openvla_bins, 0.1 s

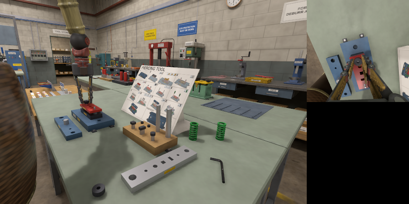R -346 -16 791, -2 96 27, 88 -12 47, 26. Base. Camera 1178, 2 -96 -26

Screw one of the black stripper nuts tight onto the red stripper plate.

128 128 128 127 150 134 38 128 128 128
